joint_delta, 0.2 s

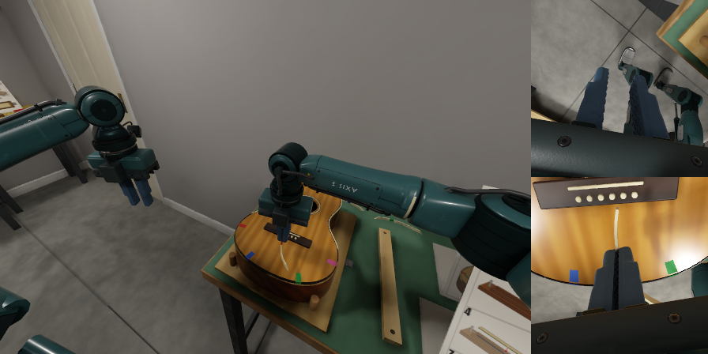R joints 86 -2 -89 74 -94 90 -101, 449 90 160, 0 0 -100, -4 -100 0, 2. L joints 87 83 -72 112 96 -104 -138, 369 410 256, 0 -1 -100, 22 -97 1, 22. Torso joints 473. Base. Camera 114 27 560, 79 26 -56, 31 -95 0

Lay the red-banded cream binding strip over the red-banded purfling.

R500500500500500500500498 B505535483
